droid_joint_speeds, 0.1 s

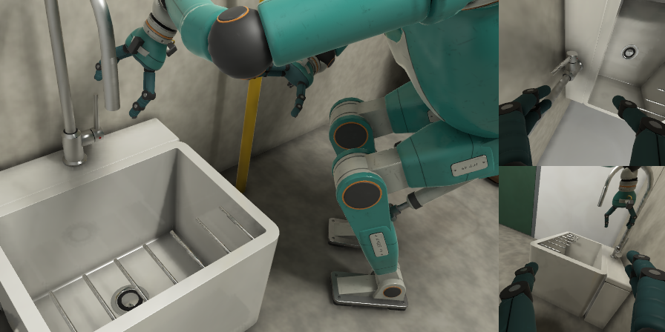R joints 17 50 -37 98 2 36 86, 338 -129 446, 53 84 -8, 81 -48 35, 126, tips 0 -75 146, 12 74 147, -12 74 147. L joints 99 39 -71 85 37 -81 38, 657 78 520, 49 14 -86, -73 61 -31, 92, tips 0 55 146, 12 -54 147, -12 -54 147. Torso joints 205. Camera 387 918 1070, -1 -77 -64, -99 -8 11

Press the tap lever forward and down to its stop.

[0.00, 0.00, 0.00, 0.00, 0.00, 0.00, 0.00, 0.00, 0.000, 0.000, 0.000, 0.000, 0.000, 0.000, 0.000, 0.000, 0.000, 0.12, -0.17, -0.09, -0.24, -0.05, -0.04, -0.19, 0.27, 0.000, 0.000, 0.000, 0.000, 0.000, 0.000, 0.000, 0.000, 0.000, 0.000]
